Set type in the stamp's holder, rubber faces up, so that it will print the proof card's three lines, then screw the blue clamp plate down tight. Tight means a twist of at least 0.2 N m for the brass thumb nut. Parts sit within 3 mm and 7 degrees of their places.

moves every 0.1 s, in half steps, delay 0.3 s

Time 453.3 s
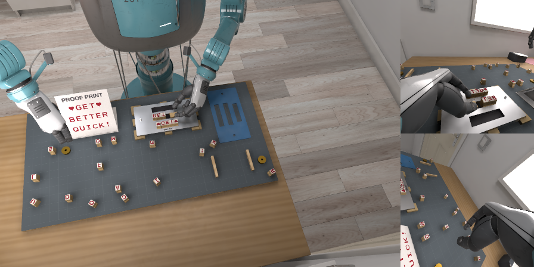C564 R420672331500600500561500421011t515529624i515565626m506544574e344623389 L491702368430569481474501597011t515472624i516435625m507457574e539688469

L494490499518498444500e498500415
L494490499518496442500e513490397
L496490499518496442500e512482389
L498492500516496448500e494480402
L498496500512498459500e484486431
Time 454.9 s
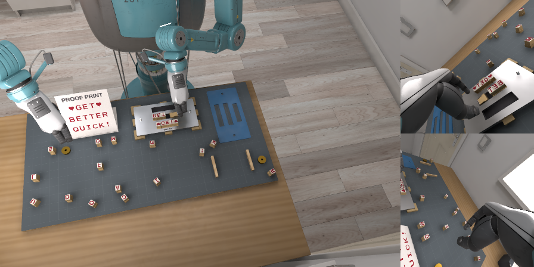C564 R420672331500600500561500421011t515529624i515565626m506544574e344623389 L491700369500600500470500595028t515482626i515422627m507457574e533686435

hold
hold
hold
Lt500498501i500504501
Lt500492501i500509501
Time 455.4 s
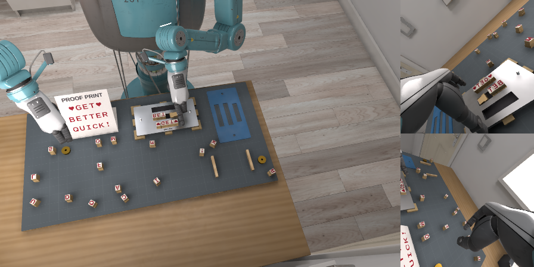C564 R420672331500600500561500421011t515529624i515565626m506544574e344623389 L491700369500600500470500595070t515512623i515397624m507457574e533686435

Lt500489501i500511500
Lt500487501
Li500503498
Li500506490
Lt500499497i500511482
Lt500495493i500510483
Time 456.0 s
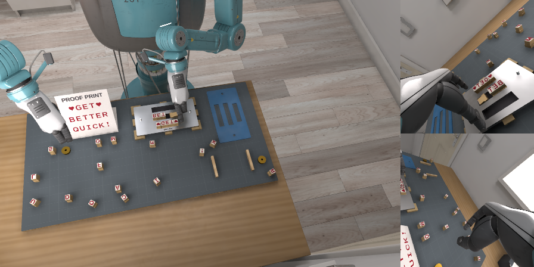C564 R420672331500600500561500421011t515529624i515565626m506544574e344623389 L491700369500600500470500595053t515502625i515410626m507457574e533686435

Lt500491486i501509491
Lt501489484i502510498
Lt501490488i502512500
Lt501489494i501505500
Lt501490498i500505500
